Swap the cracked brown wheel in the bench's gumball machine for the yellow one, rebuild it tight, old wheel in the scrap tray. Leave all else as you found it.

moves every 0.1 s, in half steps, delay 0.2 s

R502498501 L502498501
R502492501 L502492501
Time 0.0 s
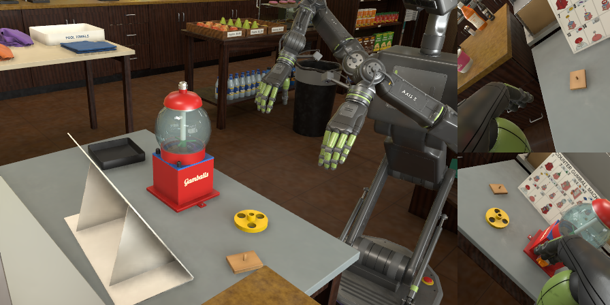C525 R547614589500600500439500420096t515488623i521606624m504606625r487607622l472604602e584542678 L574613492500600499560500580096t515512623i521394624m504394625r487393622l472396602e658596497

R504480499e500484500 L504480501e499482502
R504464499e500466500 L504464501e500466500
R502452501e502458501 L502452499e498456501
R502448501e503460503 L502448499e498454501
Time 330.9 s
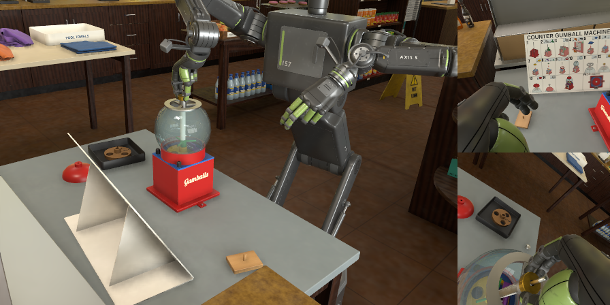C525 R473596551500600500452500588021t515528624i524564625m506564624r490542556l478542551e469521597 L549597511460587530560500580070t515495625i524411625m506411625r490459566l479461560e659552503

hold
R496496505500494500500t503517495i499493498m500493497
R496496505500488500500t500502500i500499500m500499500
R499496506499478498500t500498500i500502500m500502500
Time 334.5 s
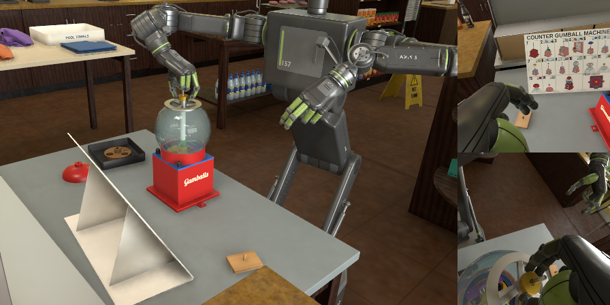C525 R472596552501600500596499473026t516527624i524567625m507567625r490540566l479539560e448554630 L549597511460587530560500580070t515495625i524411625m506411625r490459566l479461560e659552503

R501498502500538500500t502519493i498491497m499490496r500500497l500500497
R500498503500568500500t503524492i498490497m499488495
R501498502500594500500t503518495i499492498m500490497r500500497l501500497
R502496503499598498500r500500497l501501497e509482566
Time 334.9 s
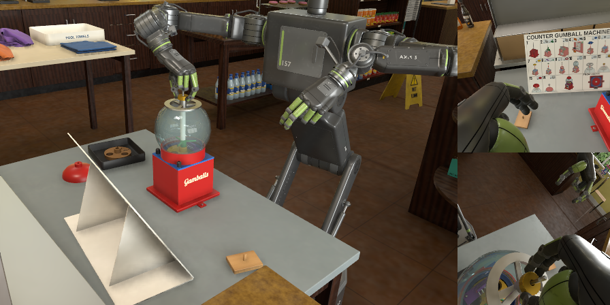C525 R472596552500600500590500456023t515528624i524565625m506566625r490540565l479539559e448554635 L549597511460587530560500580070t515495625i524411625m506411625r490459566l479461560e659552503

R504496502499590498500t503520493i498490497m500489496
R504498502500586497500t503524491i498488496m499486494r500500497l500500498
R504498502500584497500t504525491i498487496r500500497l500500498e507480512
R504498502502582499500l500500498
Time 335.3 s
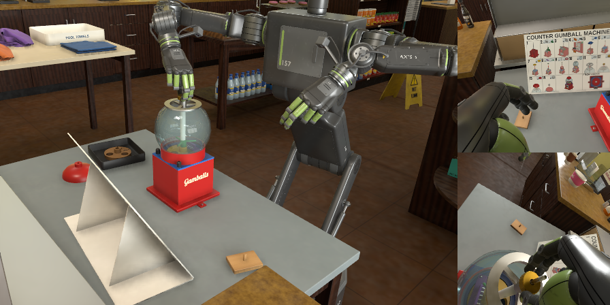C525 R472596552499600500548500412022t515529624i524566625m507566625r490540562l479540555e449551648 L549596511460587530560500580070t515495625i524411625m506411625r490459566l479461560e659552503

R506498501503582500500t504525491r500501497l500501498
R504498502503586500500e497472460
R504498502503590500500
R502500503504598499500i497488496r499501499l500501499
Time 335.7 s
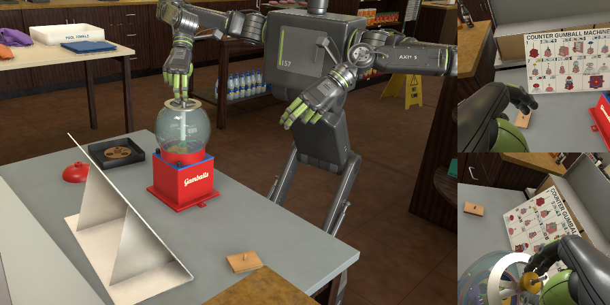C525 R472596552500600500487500401021t514530624i525565625m506566625r491540559l479540553e450547649 L549597511460587530560500580070t515495625i524411625m506410625r490459566l479461560e659552503

R502500503504608499500e507460392
R500500503504614502500
R500500503504614502500t505525491r500502499e525468379
R501500504504614499500e538448394
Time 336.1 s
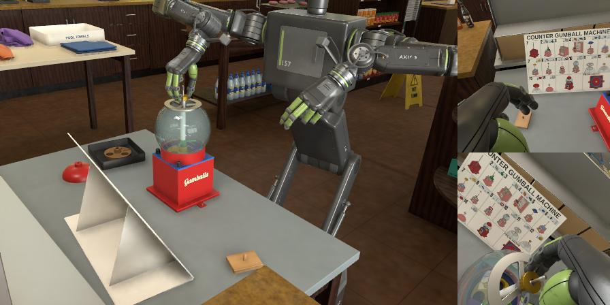C525 R472596551501600499419500441021t514530624i524565625m506566625r490541557l478541551e450540632 L549597511460587530560500580070t515495625i524411625m506411625r490459566l479461560e659552503

R499500506503614500500e553430408
R496498505503614500500e558434421
R496498505501608502500e546460438
R496498505500588500500e534478455
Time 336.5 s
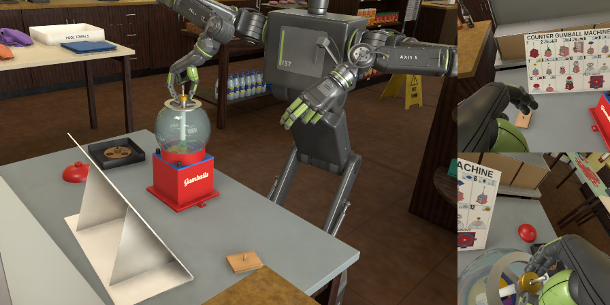C525 R473596551501600500401501511021t516529624i524565625m506565624r490543556l478542551e458529610 L549597510460587530560500580070t515495625i524411625m506411625r490459566l479461560e659552503

R496498505500566500500t502526490m500489496
R496498505500558500500e514498479
R496498505500550500500e532472479
R498496504500530500500e529468486
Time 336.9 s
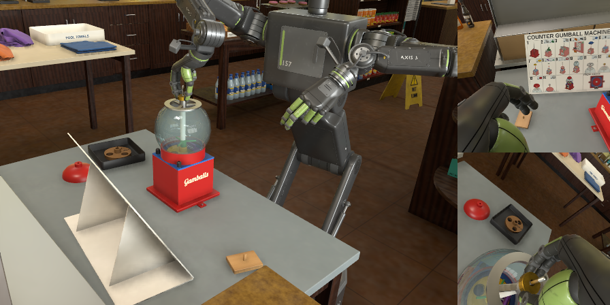C525 R473596551500600500437500578021t516529624i524565625m506564624r490543556l478542551e466523599 L549597510460586530560500580070t515495625i524411625m506411625r490459566l479461560e659552503

hold
hold
Rt503526491i499490497
R498498507499496498500t501513497i499495499m500495498
